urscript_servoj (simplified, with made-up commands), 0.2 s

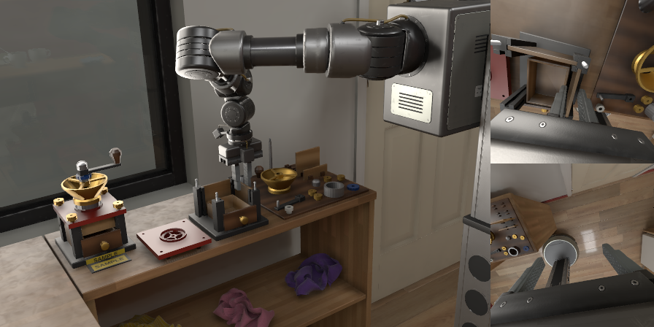R joints 130 40 -114 119 -78 28 166, 455 -282 368, 0 0 -100, 0 -100 0, 110. L joints 96 56 -122 113 -63 -7 -36, 432 396 99, 0 -1 -100, 0 -100 1, 22. Torso joints 799. Base. Camera -781 1090 674, 81 -47 -35, -52 -85 -5
right: servoj([2.2731, 0.6935, -1.9957, 2.0746, -1.3595, 0.4838, 2.8889])
right: rq_move(0)
left: servoj([1.6772, 0.9811, -2.1378, 1.9707, -1.0992, -0.1229, -0.6252])
left: rq_move(204)
set_torso([0.799])
set_base([0.000, 0.000, 0.0000])

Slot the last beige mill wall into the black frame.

right: servoj([2.2730, 0.6952, -1.9963, 2.0749, -1.3594, 0.4833, 2.8876])
left: servoj([1.7506, 0.9774, -2.1088, 2.0215, -1.1724, -0.0724, -0.6006])
set_base([0.000, 0.000, 0.0005])
